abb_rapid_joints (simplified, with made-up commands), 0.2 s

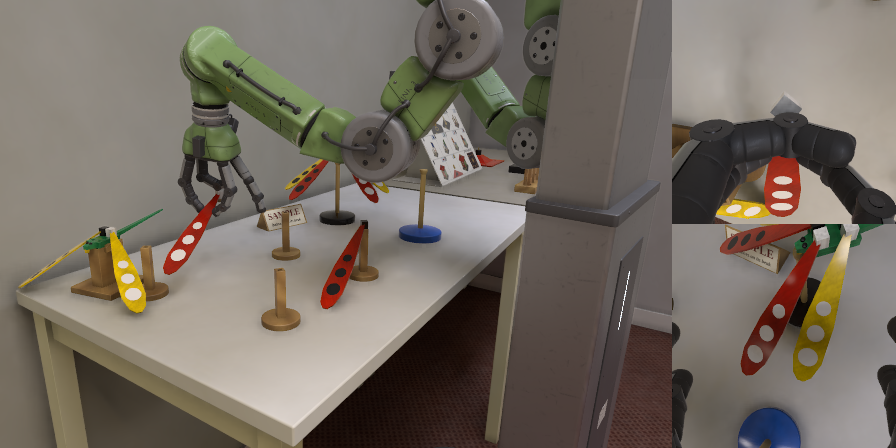R joints 20 -25 20 136 163 129 -163, 405 -189 1019, 53 32 -79, 38 -92 -11, 126, tips 18 -74 147, 18 74 147, -18 74 147, -18 -74 147. L joints 20 -19 42 96 133 143 133, 438 285 942, 19 -9 -98, -89 -43 -13, 47, tips 18 85 142, 18 22 102, -18 -15 147, -18 16 146. Torso joints 782. Base. Camera -295 793 1162, 63 -72 -29, -75 -66 1
T_ROB_R: MoveAbsJ [20.3,-25.3,20.5,135.6,162.9,129.4,-163.4], v10, fine, tool0;
T_ROB_R: g_MoveTo 126.1;
T_ROB_R: Set_thumb [18.4,-73.8,146.7];
T_ROB_R: Set_index [18.4,73.6,146.7];
T_ROB_R: Set_middle [-18.4,73.6,146.7];
T_ROB_R: Set_ring [-18.4,-73.6,146.7];
T_ROB_L: MoveAbsJ [19.6,-19.0,42.4,96.1,132.8,143.5,132.8], v10, fine, tool0;
T_ROB_L: g_MoveTo 47.1;
T_ROB_L: Set_thumb [18.4,84.7,141.5];
T_ROB_L: Set_index [18.4,21.5,102.5];
T_ROB_L: Set_middle [-18.4,-15.0,146.5];
T_ROB_L: Set_ring [-18.4,16.1,146.4];
Set_torso [781.7];
Set_base [0.0,0.0,0.0];

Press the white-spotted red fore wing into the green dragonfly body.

T_ROB_R: MoveAbsJ [20.2,-25.2,20.5,135.6,162.8,129.4,-163.3], v10, fine, tool0;
T_ROB_L: MoveAbsJ [25.5,-11.9,40.2,91.0,130.4,142.0,137.3], v400, fine, tool0;
T_ROB_L: g_MoveTo 46.9;
T_ROB_L: Set_thumb [18.4,84.6,141.6];
T_ROB_L: Set_index [18.4,21.7,102.5];
T_ROB_L: Set_middle [-18.4,-5.5,142.9];
T_ROB_L: Set_ring [-18.4,6.0,142.8];
Set_base [0.0,0.1,0.0];
